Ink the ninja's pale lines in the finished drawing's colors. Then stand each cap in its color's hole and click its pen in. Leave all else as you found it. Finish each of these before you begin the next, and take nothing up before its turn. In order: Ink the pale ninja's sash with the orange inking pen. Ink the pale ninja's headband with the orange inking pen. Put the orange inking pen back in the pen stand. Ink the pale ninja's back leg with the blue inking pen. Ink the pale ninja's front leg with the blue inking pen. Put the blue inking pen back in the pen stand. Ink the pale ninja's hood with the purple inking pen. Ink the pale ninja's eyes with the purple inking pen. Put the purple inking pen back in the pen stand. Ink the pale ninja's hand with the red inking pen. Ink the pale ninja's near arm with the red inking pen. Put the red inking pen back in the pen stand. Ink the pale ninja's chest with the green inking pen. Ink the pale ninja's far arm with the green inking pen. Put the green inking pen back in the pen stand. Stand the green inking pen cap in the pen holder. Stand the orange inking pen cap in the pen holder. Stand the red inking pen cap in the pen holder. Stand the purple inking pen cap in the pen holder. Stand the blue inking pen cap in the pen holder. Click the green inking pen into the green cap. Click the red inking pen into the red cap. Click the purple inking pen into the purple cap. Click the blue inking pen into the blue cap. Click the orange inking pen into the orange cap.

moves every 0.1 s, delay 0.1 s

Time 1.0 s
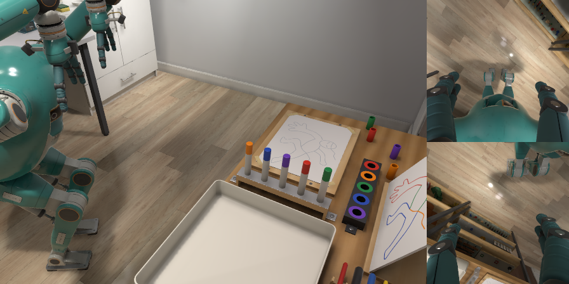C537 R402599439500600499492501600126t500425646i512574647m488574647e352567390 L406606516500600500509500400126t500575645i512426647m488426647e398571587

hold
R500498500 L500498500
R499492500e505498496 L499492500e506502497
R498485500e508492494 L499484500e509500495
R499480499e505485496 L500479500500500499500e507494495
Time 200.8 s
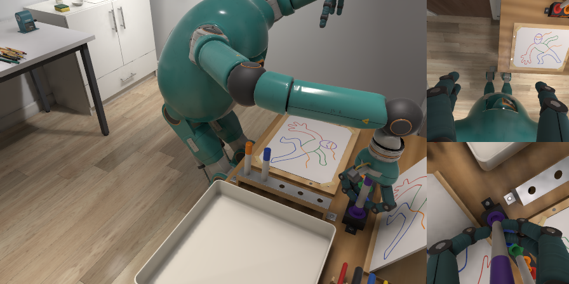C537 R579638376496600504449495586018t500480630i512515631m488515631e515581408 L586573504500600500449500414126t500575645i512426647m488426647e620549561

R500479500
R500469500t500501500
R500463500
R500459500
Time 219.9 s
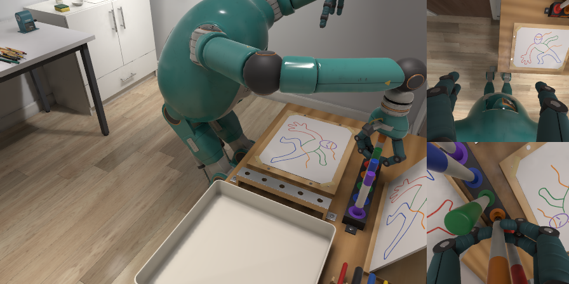C537 R598634406499600500449499586008t500485629i512511631m488509631e524576412 L586573504500600500449500414126t500575645i512426647m488426647e620549561

R500516500
R500515500
R500517500t500507497i500492495m500496498
R500520499t500508496i500493497m500494497
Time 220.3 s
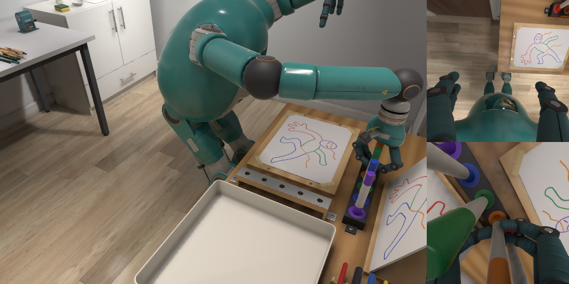C537 R598638406499600500449499586008t500485629i512511631m488509630e524579412 L586573504500600500449500414126t500575645i512426647m488426647e620549561

R500520499t500509496i500492497
Rt500509495i500491496m500493496
R500516499
R500512499
R500504500
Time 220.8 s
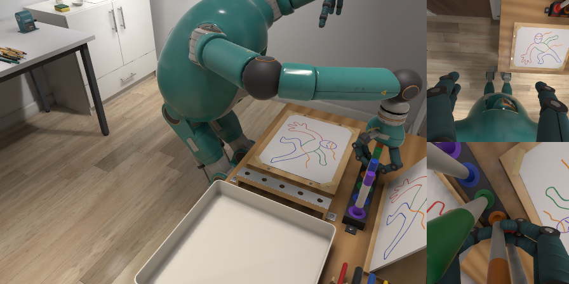C537 R598639406500600500449500586008t500485628i512511630m488509630e524579412 L586573505500600500449500414126t500575645i512426647m488426647e620549561

R499496500
R500492500
R500489500t500508496i500492496m500494496e500492501
Rt500507497i500494496m500496497
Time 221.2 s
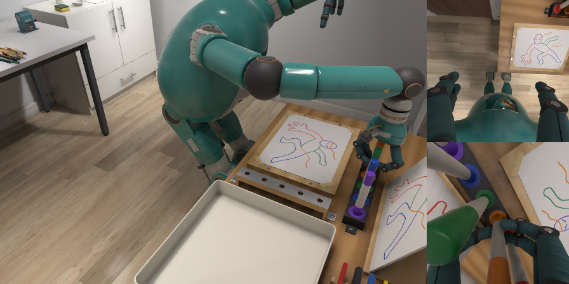C537 R598637406498600500449499586007t500485629i512511631m488509630e524579412 L587574504500600500449500414126t500575645i512426647m488426647e620549561

hold
hold
Ri500493496
hold
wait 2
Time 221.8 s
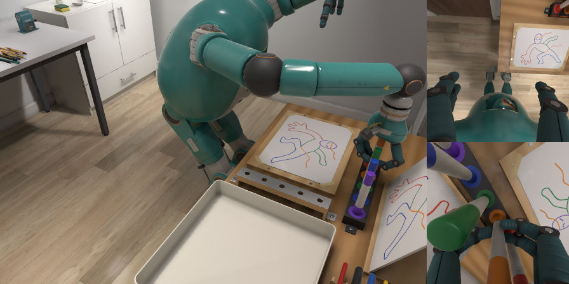C537 R598635406499600500449499586008t500485629i512511631m488509631e524577412 L586573504500600500449500414126t500575645i512426647m488426647e620549561

R500502500
R500505500t500505497i500495497m500496498
R500507500t500502499i500498499m500499499
R500507500t500499500i500501500m500501500
Rt500498500i500502500m500502500
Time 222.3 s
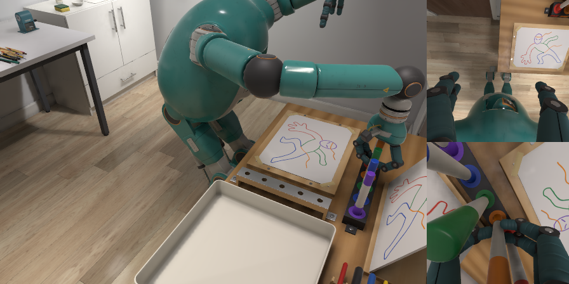C537 R598637406499600500449499586008t500485630i512511631m488509631e524578412 L586573504500600500449500414126t500575645i512426647m488426647e620549561

Rt500496500i500504500m500504500
Rt500496500i500505500m500505500
R500500500t500494500i500507500m500509500
R500496500t500497500m500507500
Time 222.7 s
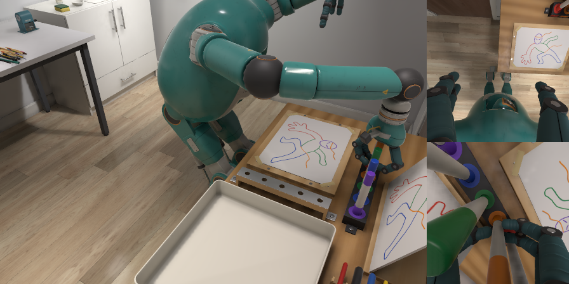C537 R598638406499600500449499586015t500482630i512515631m488513631e524578412 L586573504500600500449500414126t500575645i512426647m488426647e620549561

R500489500t500499500i500503499
R500478500
R500469500
R500462500
